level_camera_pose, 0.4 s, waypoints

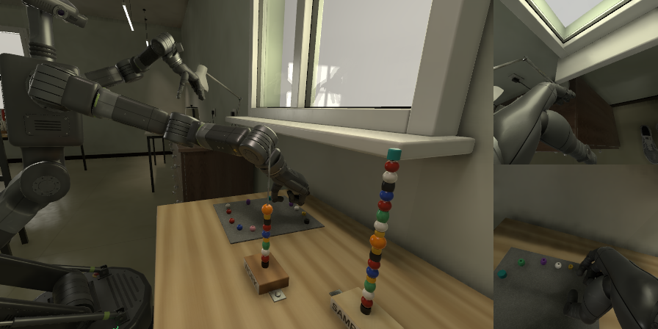R 123 262 590, -4 95 31, 99 1 11, 14, tips 18 26 106, 17 68 108, 7 43 74, -10 40 66, -21 39 59. L -248 -47 1021, 0 100 0, -74 0 -67, 96, tips 15 12 123, 21 -106 124, 4 -106 125, -13 -107 122, -28 -104 102. Camera 315, 0 25 97, 100 -2 0
R531566398496595531599501511014t500500500i500500500m500500500r500500500l500500500 L438488505500600500426500433096t500500500i500500500m500500500r500500500l500500500

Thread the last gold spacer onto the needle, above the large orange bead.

R541571404497595530599500511014
